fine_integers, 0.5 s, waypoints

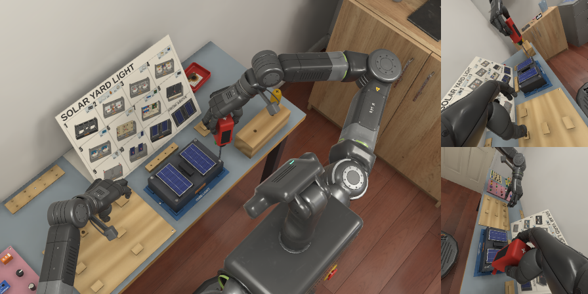R 369 -188 1076, 0 3 -100, 48 88 3, 35, tips 15 20 124, 25 70 125, 7 71 125, -10 43 56, -22 42 51. L 433 150 986, 3 -14 -99, -20 97 -14, 64, tips 15 -8 124, 24 -86 125, 6 -86 125, -10 -40 66, -22 -39 60. Base. Camera -116 462 2347, 30 -41 -86, -73 -68 6
36940,-18830,107619,-7689,-30419,-433,3518,1483,2030,12450,2522,7022,12546,669,7075,12515,-1000,4253,5594,-2179,4160,5061,43302,14997,98551,-3182,31015,-2174,6370,1459,-759,12446,2368,-8615,12532,629,-8644,12492,-1006,-4012,6613,-2167,-3875,5972,0,0,0

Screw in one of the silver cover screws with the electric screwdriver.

36831,-18828,107224,-7672,-30434,-523,2069,2095,6796,10332,2110,4454,11645,525,4676,11498,-1053,4207,5649,-2105,4082,5124,43270,14922,98578,-3182,31014,-2171,6374,1465,-761,12447,2365,-8635,12532,626,-8663,12495,-1011,-4008,6605,-2144,-3871,5976,9,-2,3
